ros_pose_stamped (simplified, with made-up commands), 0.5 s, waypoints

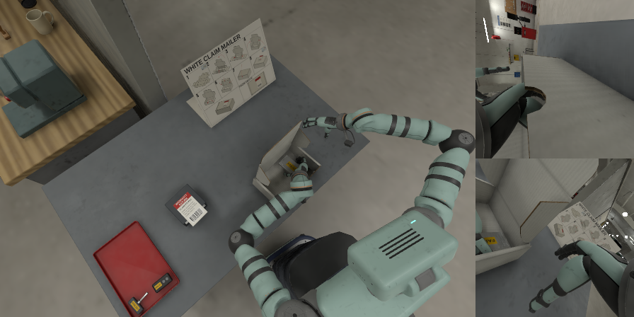R 561 -262 928, 14 9 -99, 83 53 16, 81, tips 13 -11 103, 18 89 104, 4 90 105. L 502 -126 819, 56 12 -82, -22 98 0, 70, tips 13 1 104, 18 -78 105, 3 -84 105. Base. Camera 316 273 1887, 30 -20 -93, -53 -85 0
right_pose: {position: {x: 0.5611, y: -0.2622, z: 0.9276}, orientation: {x: 0.478, y: 0.875, z: 0.073, w: 0.038}}
right_gripper: {position: 0.0806}
right_thumb: {thumb_x: 0.0128, thumb_y: -0.0107, thumb_z: 0.1032}
right_index: {index_x: 0.0181, index_y: 0.0890, index_z: 0.1039}
right_middle: {middle_x: 0.0036, middle_y: 0.0902, middle_z: 0.1052}
left_pose: {position: {x: 0.5024, y: -0.1263, z: 0.8193}, orientation: {x: -0.104, y: 0.948, z: 0.031, w: 0.299}}
left_gripper: {position: 0.0697}
left_thumb: {thumb_x: 0.0126, thumb_y: 0.0012, thumb_z: 0.1042}
left_index: {index_x: 0.0180, index_y: -0.0781, index_z: 0.1054}
left_middle: {middle_x: 0.0034, middle_y: -0.0841, middle_z: 0.1049}
base: {forward: 0.0000, left: 0.0000, turn_left: 0.000}

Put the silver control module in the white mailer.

right_pose: {position: {x: 0.5611, y: -0.2623, z: 0.9277}, orientation: {x: 0.478, y: 0.875, z: 0.072, w: 0.038}}
right_gripper: {position: 0.0805}
right_thumb: {thumb_x: 0.0126, thumb_y: -0.0107, thumb_z: 0.1032}
right_index: {index_x: 0.0177, index_y: 0.0886, index_z: 0.1041}
right_middle: {middle_x: 0.0034, middle_y: 0.0905, middle_z: 0.1046}
left_pose: {position: {x: 0.5026, y: -0.1268, z: 0.8972}, orientation: {x: -0.104, y: 0.948, z: 0.031, w: 0.300}}
left_gripper: {position: 0.0672}
left_thumb: {thumb_x: 0.0127, thumb_y: 0.0002, thumb_z: 0.1045}
left_index: {index_x: 0.0180, index_y: -0.0788, index_z: 0.1053}
left_middle: {middle_x: 0.0031, middle_y: -0.0800, middle_z: 0.1054}
